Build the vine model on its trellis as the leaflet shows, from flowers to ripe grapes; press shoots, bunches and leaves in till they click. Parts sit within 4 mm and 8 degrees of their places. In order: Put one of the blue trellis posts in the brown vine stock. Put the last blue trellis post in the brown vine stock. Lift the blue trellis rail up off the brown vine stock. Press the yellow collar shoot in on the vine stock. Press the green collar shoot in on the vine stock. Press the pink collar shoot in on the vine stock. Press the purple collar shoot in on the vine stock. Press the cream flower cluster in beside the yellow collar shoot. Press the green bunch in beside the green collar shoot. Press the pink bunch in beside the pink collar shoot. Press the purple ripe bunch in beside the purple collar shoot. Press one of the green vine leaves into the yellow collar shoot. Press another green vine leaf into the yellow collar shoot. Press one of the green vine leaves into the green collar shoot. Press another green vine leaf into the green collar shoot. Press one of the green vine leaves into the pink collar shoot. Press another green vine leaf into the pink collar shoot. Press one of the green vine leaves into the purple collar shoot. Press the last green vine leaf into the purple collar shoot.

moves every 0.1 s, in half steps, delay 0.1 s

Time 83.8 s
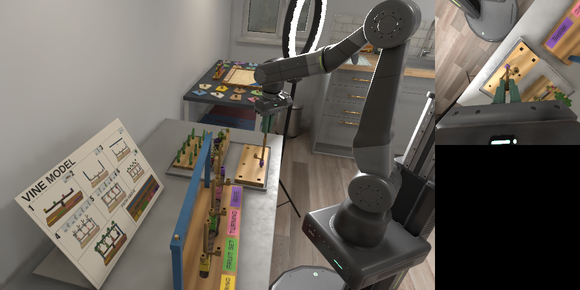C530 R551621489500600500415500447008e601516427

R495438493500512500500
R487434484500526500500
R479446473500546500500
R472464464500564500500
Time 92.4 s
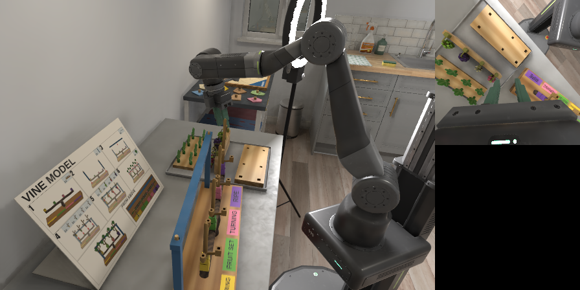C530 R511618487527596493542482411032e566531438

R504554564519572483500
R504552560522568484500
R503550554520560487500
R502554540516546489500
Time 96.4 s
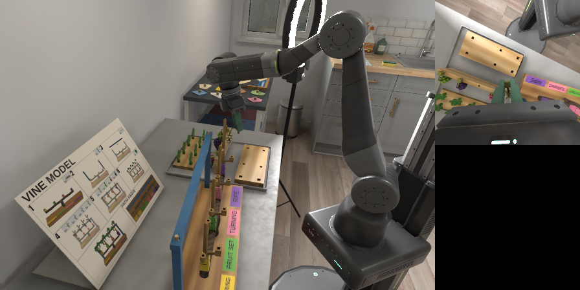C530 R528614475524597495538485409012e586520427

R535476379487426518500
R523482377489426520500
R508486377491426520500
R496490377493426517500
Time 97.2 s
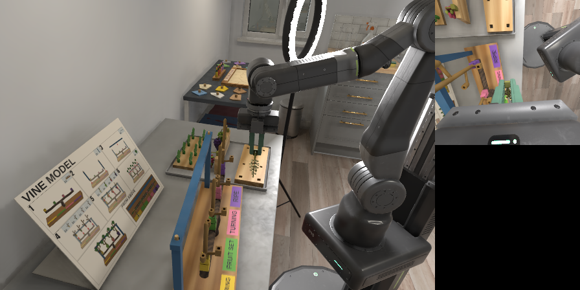C530 R533609427503600499599497488012e615514413

R475498372503426516500
R473498373505424515500
R473498373509424517500
R473498373511426516500
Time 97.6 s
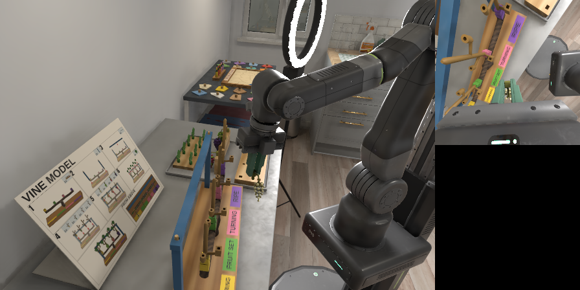C530 R528609401491600501590508542012e617514412

R475498372513426516500
R475498374514426514500
R476498378516430514500
R475498384516436514500
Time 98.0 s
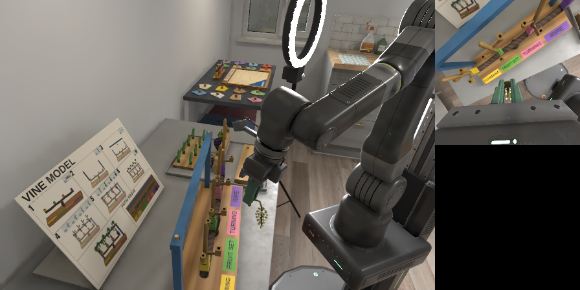C530 R523608374479598503554509584012e612514408

R471502407516448510500
R461506433511460508500
R444514465507476505500
R434522491
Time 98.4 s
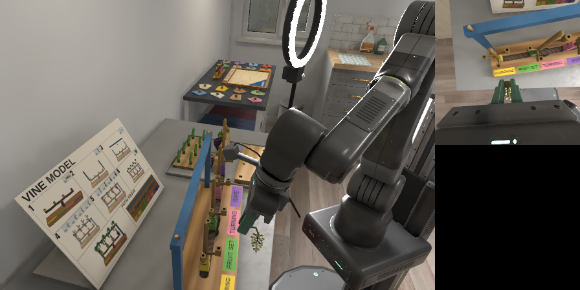C530 R515609354470595504514500599012e602516396

R448526502
R472522503
R492510501
hold
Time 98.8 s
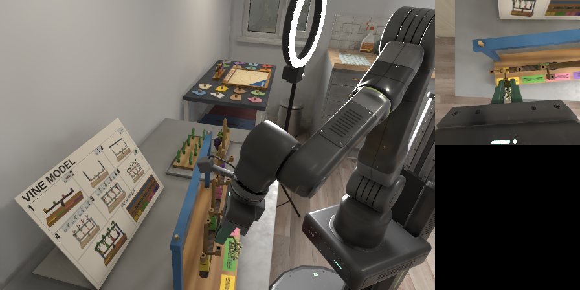C530 R506614353470595504513500599012e595518392

hold
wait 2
R501500504
hold
hold
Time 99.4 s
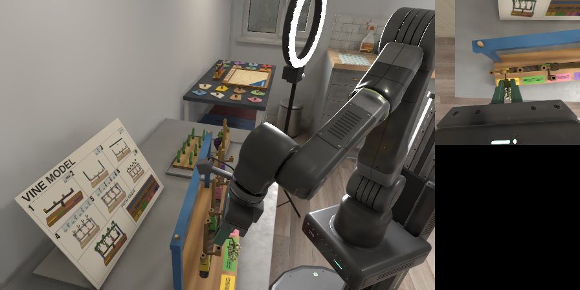C530 R506614354469595504513500599012e595518393

hold
R501500496
R500504490
hold
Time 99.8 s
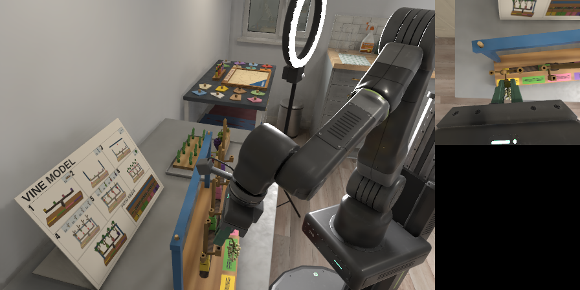C530 R506615353469595504513500599012e595518392

R502504498500498500500
R502504502
R500506502
R500506502
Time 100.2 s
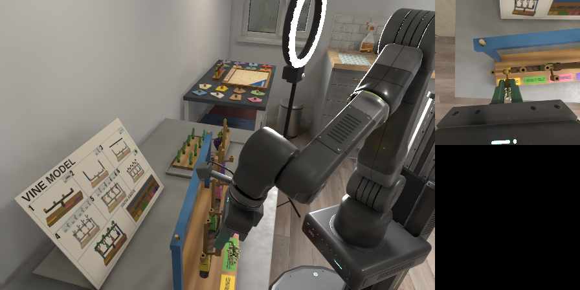C530 R505616352469595504512500599012e594519391

R502508502
hold
hold
hold
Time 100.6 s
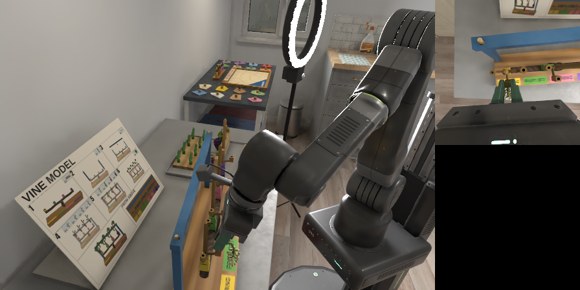C530 R506617352469595504512500599012e594519391

R500508500
R500514502
R502512502
hold
hold
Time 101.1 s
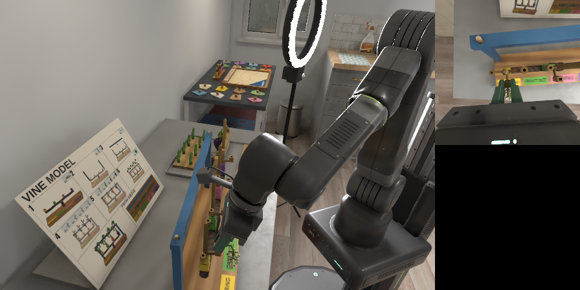C530 R506618352469595504512500599012e594519391

R500500502
R500498502
R500496502
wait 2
R500500502
R500504502500502500520
hold
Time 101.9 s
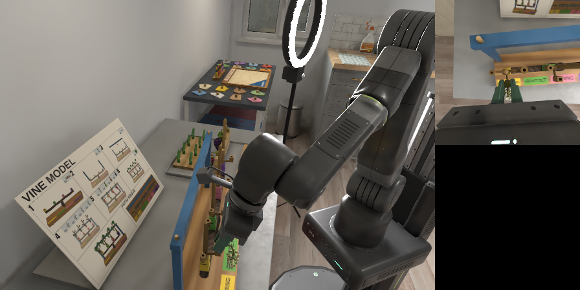C530 R506618352469595504512500599012e594519391

hold
hold
hold
hold
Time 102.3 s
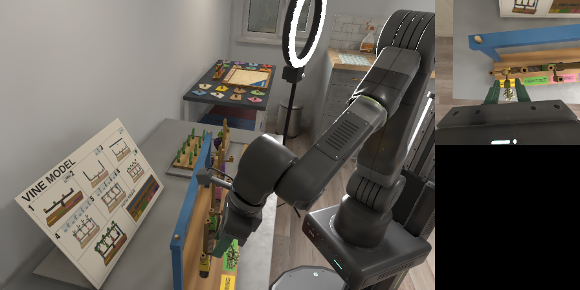C530 R505619352469595504512500599032e593519390

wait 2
R508482499
R520464499
R544450499
R563446504498504498500
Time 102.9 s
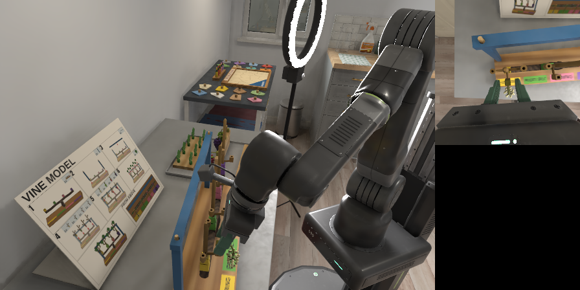C530 R507616352469595504513500599032e596518392

R559454529493516497500
R544470562489530494500
R528482599486546490500
R522488624482558489500
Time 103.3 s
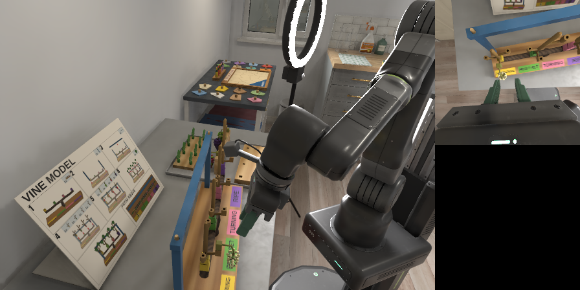C530 R518606358471596503524504597032e607515402

R520490637482566487500
R521490640484568486500
R519490641487568484500
R519490641487570484500
